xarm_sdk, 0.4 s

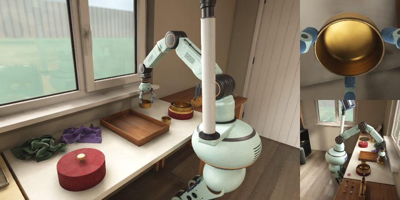R 560 -64 97, 0 0 -100, 73 69 0, 91, tips 0 -54 147, 46 26 147, -46 26 147. Base. Camera -409 924 586, 64 -69 -33, -73 -69 2
arm.set_servo_cartesian([559.6, -64.3, 96.7, 179.9, 0.0, 133.4])
arm.set_gripper_position(542)
arm.move_thumb(0.0, -54.2, 146.9)
arm.move_index(46.3, 26.3, 146.8)
arm.move_middle(-45.6, 26.2, 146.9)
base.move(0.0, 0.0, 0.0)

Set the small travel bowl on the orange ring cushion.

arm.set_servo_cartesian([500.4, -108.7, 143.0, 180.0, -0.1, 133.3])
arm.set_gripper_position(455)
arm.move_thumb(0.0, -44.7, 146.7)
arm.move_index(33.5, 19.4, 145.8)
arm.move_middle(-32.7, 18.8, 145.7)
